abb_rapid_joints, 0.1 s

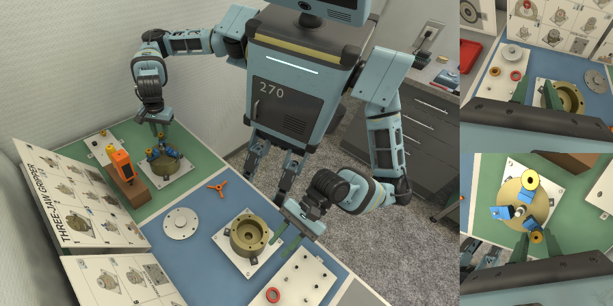R joints 70 71 -66 119 80 -90 -157, 368 -358 136, 0 1 -100, 39 -92 -1, 32. L joints 34 35 -29 119 -154 73 27, 522 206 151, 74 -21 -64, -27 -96 0, 32. Torso joints 510. Base. Camera 814 197 771, -60 -33 -73, -53 84 5
T_ROB_R: MoveAbsJ [69.6,71.4,-66.1,118.9,80.2,-90.1,-157.4], vmax, fine, tool0;
T_ROB_R: g_MoveTo 32.1;
T_ROB_L: MoveAbsJ [34.4,35.3,-28.9,119.3,-154.5,72.8,27.0], vmax, fine, tool0;
T_ROB_L: g_MoveTo 31.5;
Set_torso [510.0];
Set_base [0.0,0.0,0.0];

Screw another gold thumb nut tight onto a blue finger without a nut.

T_ROB_R: MoveAbsJ [71.0,71.5,-67.5,118.7,80.7,-89.8,-134.0], vmax, fine, tool0;
T_ROB_R: g_MoveTo 13.1;
T_ROB_L: MoveAbsJ [34.5,35.3,-28.8,119.4,-154.5,72.9,27.0], vmax, fine, tool0;
